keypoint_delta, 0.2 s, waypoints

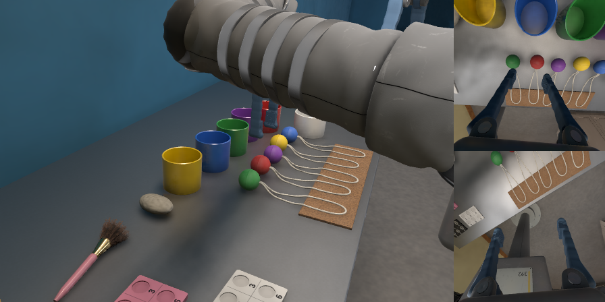R 307 136 689, 0 100 0, 72 0 69, 124. L 100 315 828, 1 100 -1, 52 1 85, 61. Camera 455, 2 42 91, 100 -5 0

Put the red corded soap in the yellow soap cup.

R500500500500500500500500500 L504536524497499505499500504
